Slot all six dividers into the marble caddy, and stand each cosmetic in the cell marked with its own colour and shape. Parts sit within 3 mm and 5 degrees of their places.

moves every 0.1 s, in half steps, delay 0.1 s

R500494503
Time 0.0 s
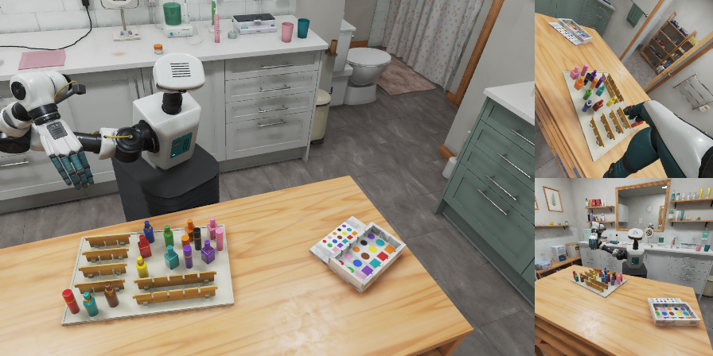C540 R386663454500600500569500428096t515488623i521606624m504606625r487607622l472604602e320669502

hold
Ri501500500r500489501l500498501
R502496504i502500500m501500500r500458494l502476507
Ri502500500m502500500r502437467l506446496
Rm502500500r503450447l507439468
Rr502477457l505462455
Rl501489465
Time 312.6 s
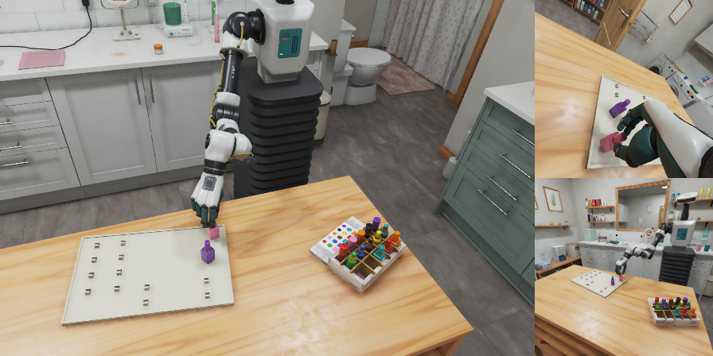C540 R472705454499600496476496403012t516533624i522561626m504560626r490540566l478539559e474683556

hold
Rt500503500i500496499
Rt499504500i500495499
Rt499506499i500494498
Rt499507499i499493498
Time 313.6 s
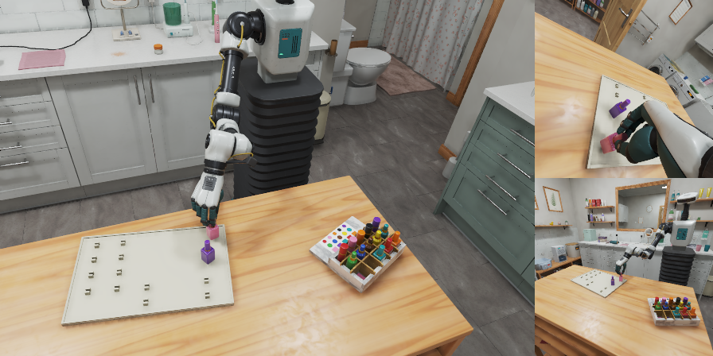C540 R472705454499600496476496403008t514535624i521558625m504559625r490540566l478539559e474683556

R500486503
R502472504
R504446501500502500500
R508428499
R520414490500504500500
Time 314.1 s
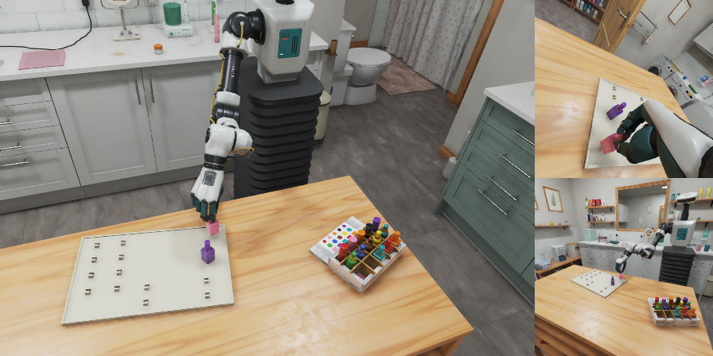C540 R472698454499600496475496403008t514535624i521558625m504559625r490540566l478539559e474682555

R534414481
R551424468500502500500
R564442461
R567464460
R558478466
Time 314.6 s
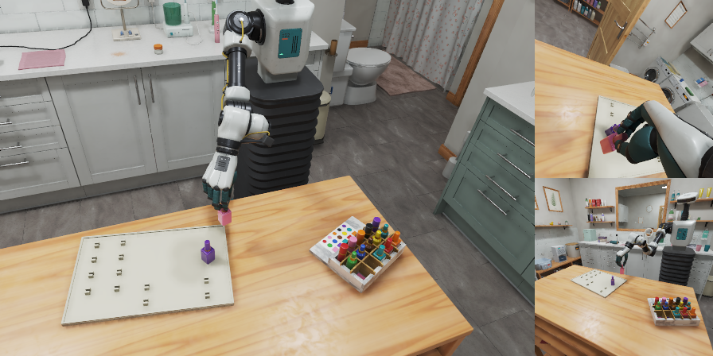C540 R485681445499600497473497404008t514535624i521558625m504559625r490540566l478539559e488668543

R540488477
R526492485
R512496494
hold
hold
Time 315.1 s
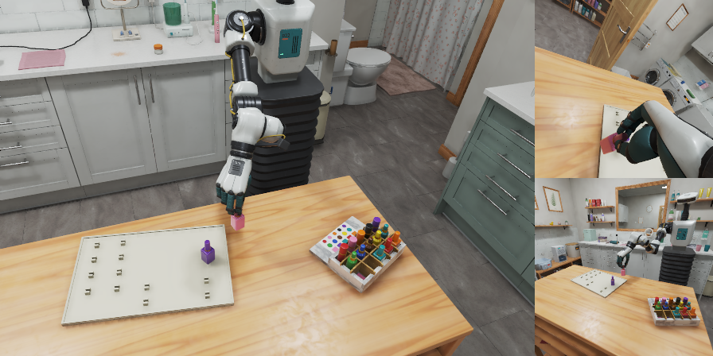C540 R491680441499600497473497404008t514535624i521558625m504559625r490540566l478539559e493663540

hold
B505504505
B513510513
B522518523
B530524531
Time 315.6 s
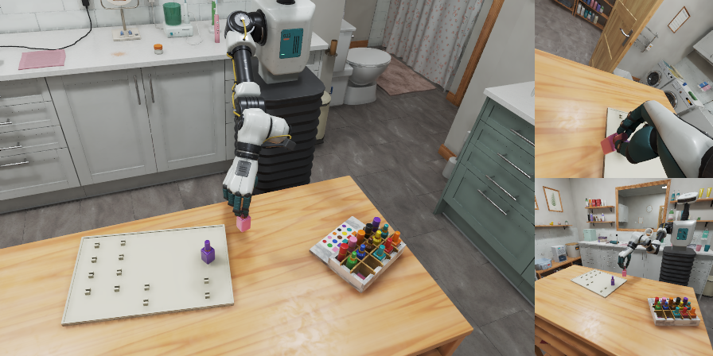C540 R498679439500600496476496403008t514535624i521558625m504559625r490540566l478539559e498663538

B536529537
B539531540
B540532541
B538531539
B533527535
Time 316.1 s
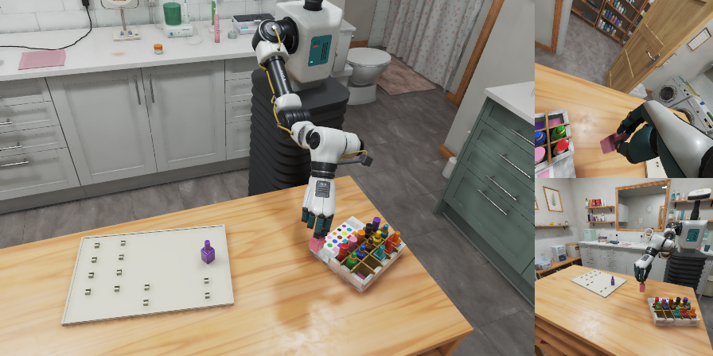C540 R549680423499600497490497401008t514535624i521558625m504559625r490540566l478539559e531663523

B527522529
B520516521
B511509511
hold
hold
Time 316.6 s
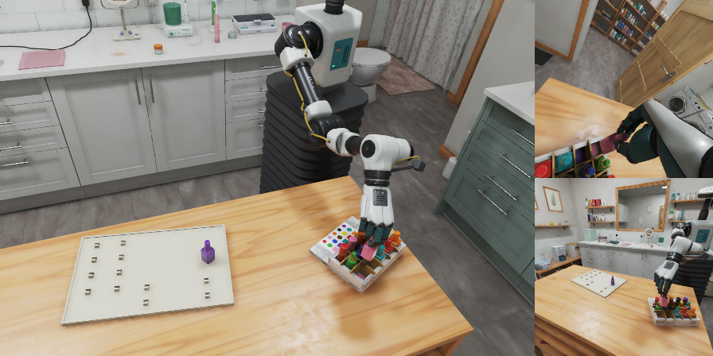C540 R578680419499600497498497400008t514535624i521558625m504559625r490540566l478539559e555664516

hold
hold
hold
hold
hold
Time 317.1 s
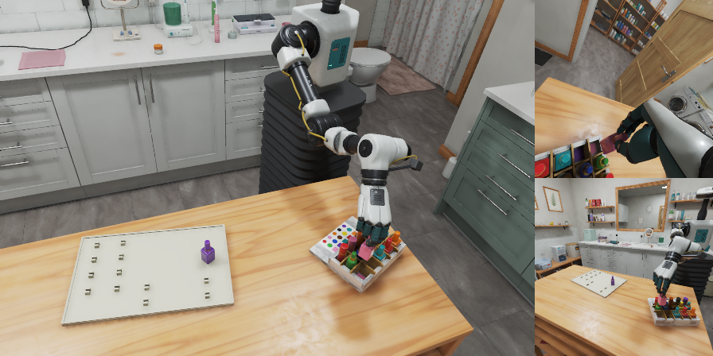C540 R577680419500600497497497400008t514535624i521558625m504559625r490540566l478539559e555663516

hold
hold
hold
hold
hold
hold
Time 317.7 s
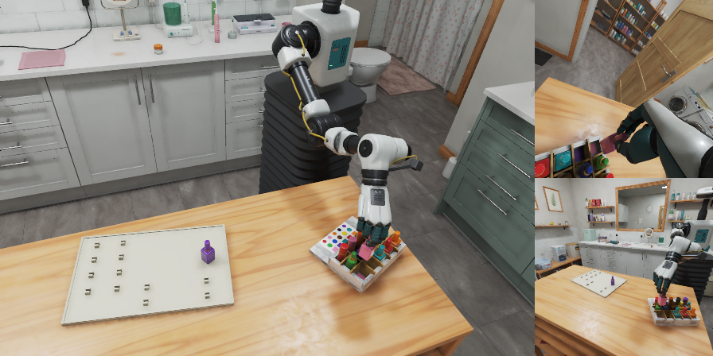C540 R576680419500600497497497400008t514535624i521558625m504559625r490540566l478539559e555663516

hold
hold
R503500500498504499500
R504510498498510499500
R507534498498512499500
R504554498497512500500
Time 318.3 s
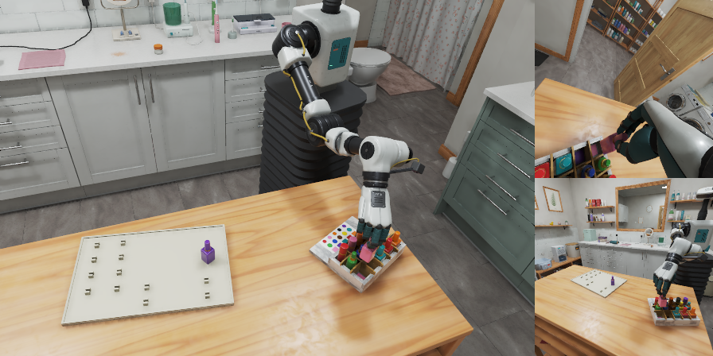C540 R577683418500600496492496400008t514535624i521558625m504559625r490540566l478539559e556663516

R503560500497510500500
R502550501498508499500
R500532503
R499520504
hold
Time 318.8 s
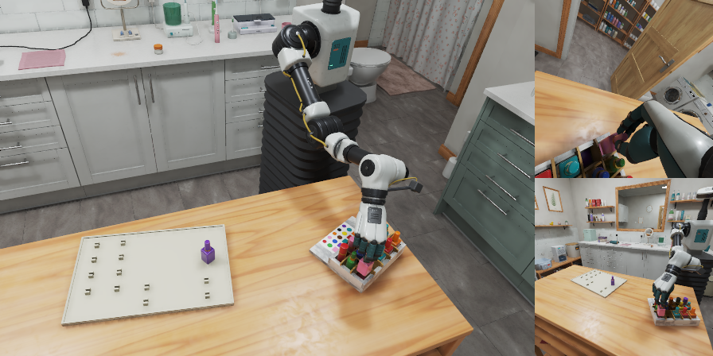C540 R578695417501600495486495401008t514535624i521558625m504559625r490540566l478539559e556667518

R500500503500502500500
hold
hold
hold
R500498507
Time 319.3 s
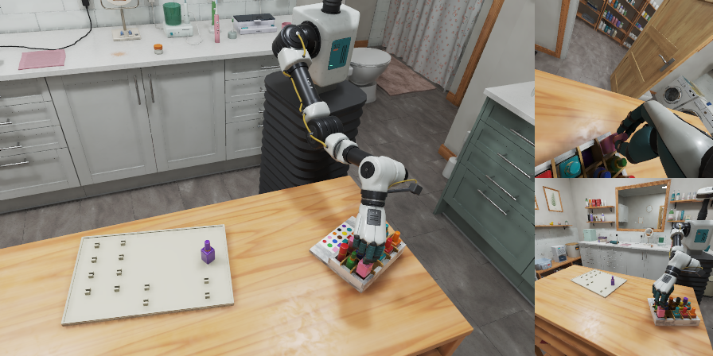C540 R578696417501600495486495401008t514535624i521558625m504559625r490540566l478539559e556667519

R500502510
R501508508
R502512504
R500520503
R500524503
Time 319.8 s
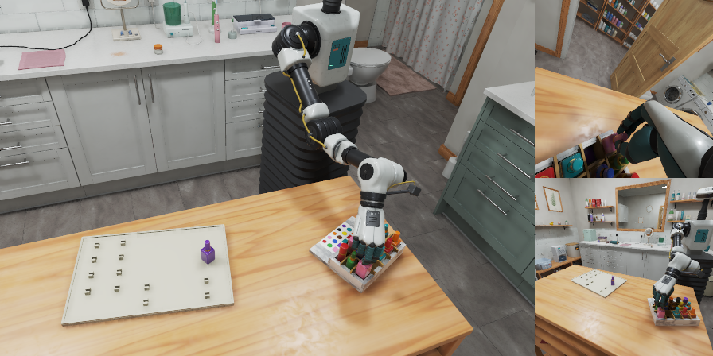C540 R578699418501600495486495401008t514535624i521558625m504559625r490540566l478539559e555668520

R500522503
R500516503
R500510503
R500506503
hold
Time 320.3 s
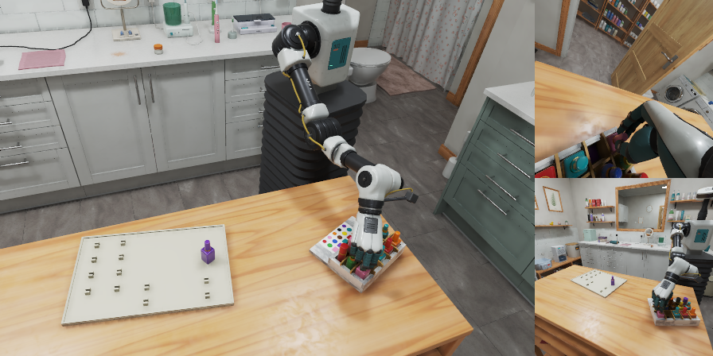C540 R578704418501600495486495401008t514535624i521558625m504559625r490540566l478539559e555670520

hold
Rt500501500i501500500m500499500
Rt500501500i501500500m500499500
Rt500499500i500501500m500501500
R500496503t500497500i499503500m500504500
R500484503t500495500i499505500m499506500
R498466503499504502500t501494500i501507500m501506500
R481446506499510502500t501496500i502505500m502503500
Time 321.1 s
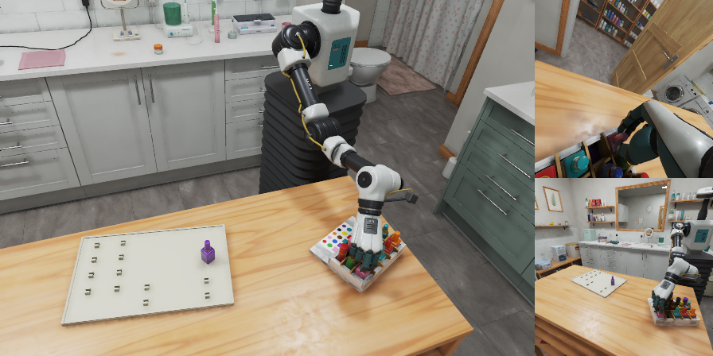C540 R578704418501600495486495401015t514531625i521561626m503563625r490540566l478539559e555670520

R457438511500518500500i502502500
R426450512500526500500m502500500
R402470514500530500500i501500500
R391486516500532500500
R391492516503532500500
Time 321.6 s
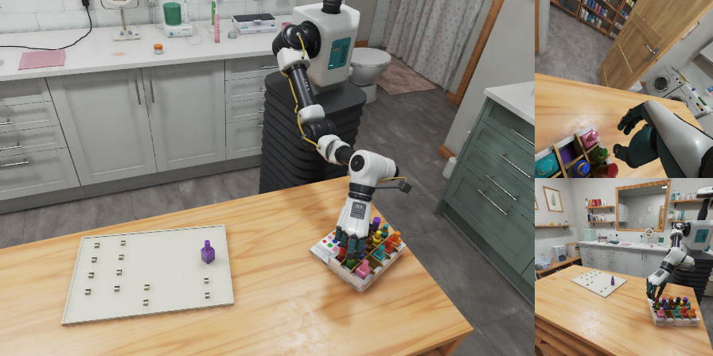C540 R564693420499600495469495405023t515528625i523566626m506566625r490540566l478539559e549671519

R391494516503532500500
R394494515500532500500
R392496517500532500500
R390496517502532501500
R390496517502532501500
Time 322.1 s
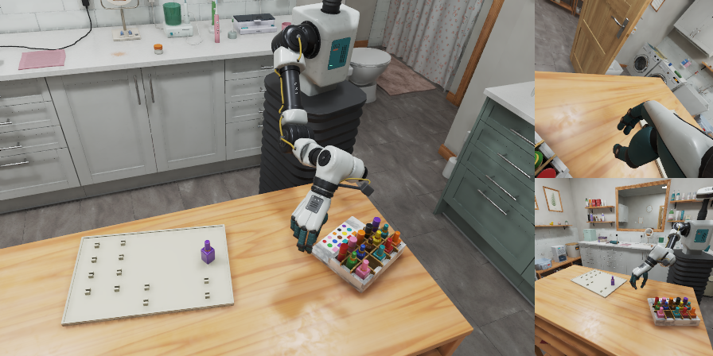C540 R536692423499600496443496418023t515528625i523566626m506566625r490540566l478539559e532675519

R391496516500532500500
R391496516500532500500
R391496516502532501500
R392496517502532501500
R392496517502532501500
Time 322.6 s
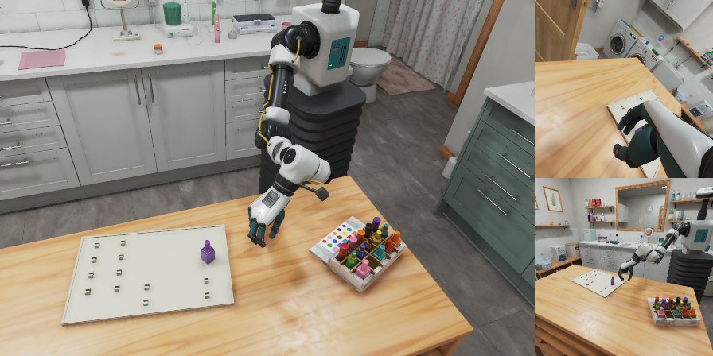C540 R507692427498600497422496437023t515528625i523566626m506566625r490540566l478539559e514674519

R391496516500532500500
R394496515500532500500
R404496515500528500500
R418494513500524503500
R440494510500518503500
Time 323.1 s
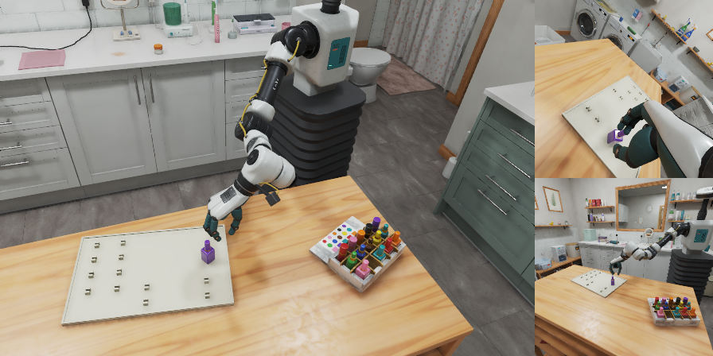C540 R480692430498600498408497461023t515528625i523566626m506566625r490540566l478539559e499668519

R462496507500512500500
R484496505
hold
hold
hold
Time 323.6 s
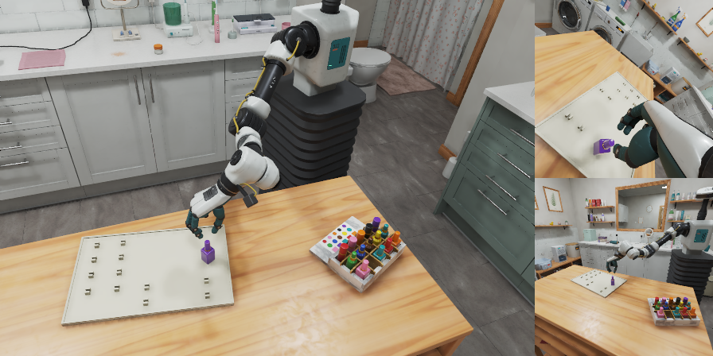C540 R470692431497600499405497470023t515528625i523566626m506566625r490540566l478539559e495665519

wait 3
R501506506
R500518507
R500532507
R499542504
R500544503
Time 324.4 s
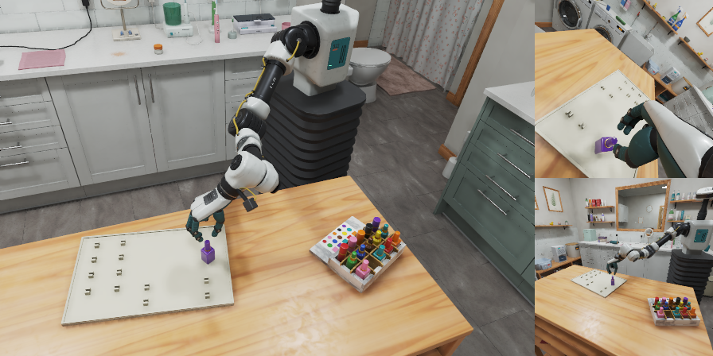C540 R470697432497600499405497469023t515528625i523566626m506566625r490540566l478539559e495666520

R503536502
R503522502499498502500
R500512503
R500504503
hold
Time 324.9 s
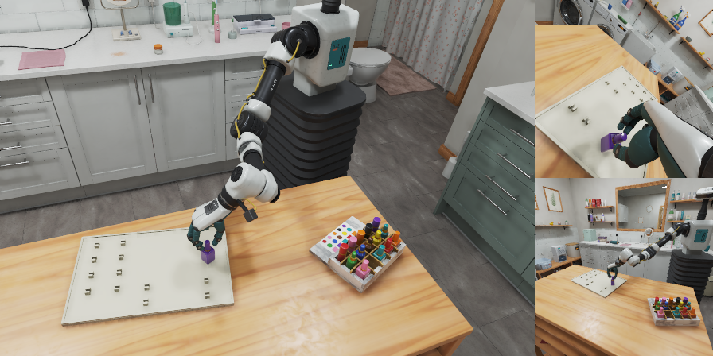C540 R470705432496600499405496469023t515528625i523566626m506566625r490540566l478539559e496669522

hold
Rt501508500i498494500m498493500
Ri498493500
Ri498493500m498494500
hold
Rt500502499i499497499
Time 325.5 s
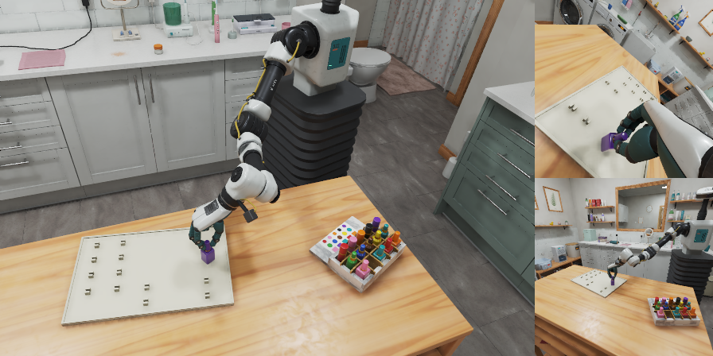C540 R470705432496600498405496469011t516534625i521560626m504559626r490540566l478539559e496669522

Rt500504499i499496498m500498499
Rt500505498i499495498m500497499
Rt500507498i500495498
Rt500508498
Rt500509498
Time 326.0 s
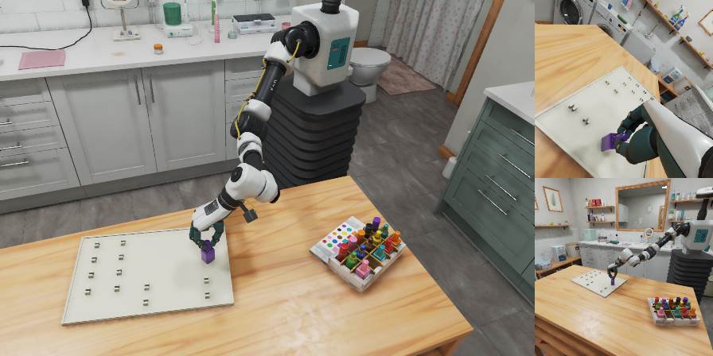C540 R470705432496600498405496469009t515534624i521558625m504558625r490540566l478539559e496669522

hold
hold
R501480506500498500500
R502462504500496500500
R506434502500490500500
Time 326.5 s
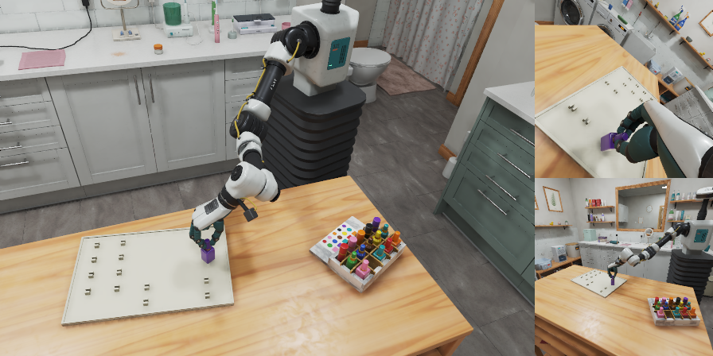C540 R470704432496600499405496468008t515535625i521559625m504558626r490540566l478539559e496669522

R516412502500482500500
R539402502500474500500
R562412501500468500500
R583434499500462500500
R597458497500460500500
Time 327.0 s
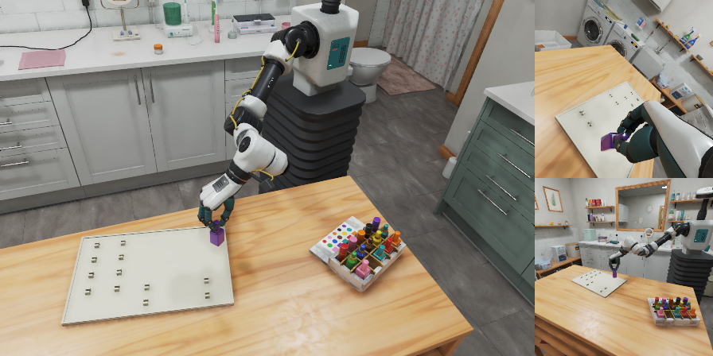C540 R482682431496600498416496446008t515535625i521559625m504558626r490540566l478539559e492665521

R608478496500460500500
R614490495500462500500
R615496496501462498500
R614496498501462498500
R614496498500460500500
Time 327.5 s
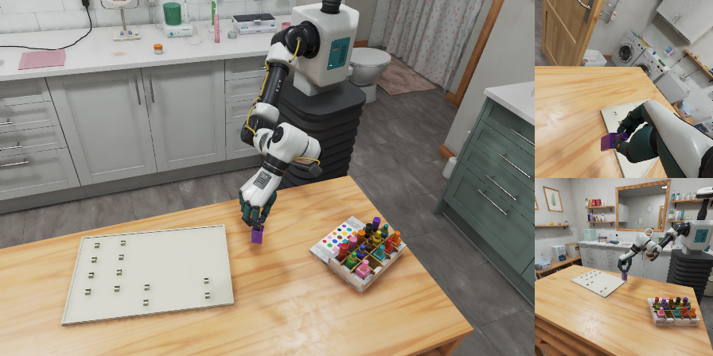C540 R507680430497600497437496423008t515535625i521559625m504558626r490540566l478539559e504671519

R614496498500460500500
R615496496500460500500
R614496495500462500500
R612496497498462499500
R614496498498460499500
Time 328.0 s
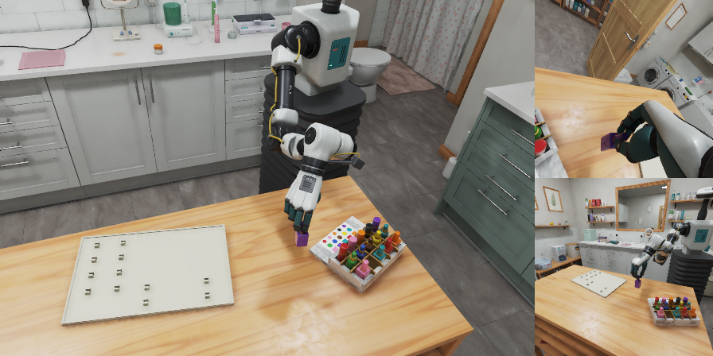C540 R540680428498600497470496405008t515535625i521559625m504558626r490540566l478539559e528675518

R614496498500460500500
R614496498500462500500
R612494497500462497500
R612496497500462497500
R602496497500464500500
